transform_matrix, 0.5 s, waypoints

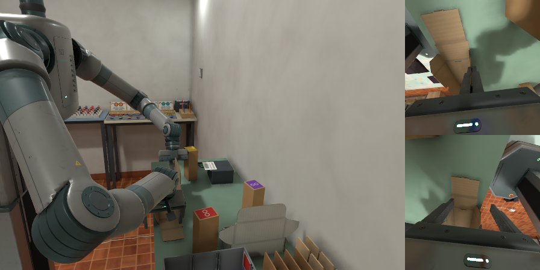R 420 -118 32, 0 44 -90, -100 -3 -2, 111. L 487 105 42, -1 -49 -87, 100 2 -2, 2. Base. Camera 381 -886 619, 21 93 -31, 98 -21 3
right matrix: 0.035 -0.999 0.002 0.420 -0.895 -0.030 0.445 -0.118 -0.444 -0.017 -0.896 0.032; gripper: 0.111
left matrix: -0.027 1.000 -0.008 0.487 0.870 0.020 -0.493 0.105 -0.493 -0.020 -0.870 0.042; gripper: 0.002
base: 0.000 0.000 0.000

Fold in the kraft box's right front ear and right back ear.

right matrix: 0.025 -1.000 -0.018 0.444 -0.896 -0.031 0.442 -0.125 -0.443 0.005 -0.897 0.029; gripper: 0.124
left matrix: -0.026 1.000 -0.004 0.487 0.868 0.021 -0.495 0.105 -0.495 -0.017 -0.869 0.042; gripper: 0.000
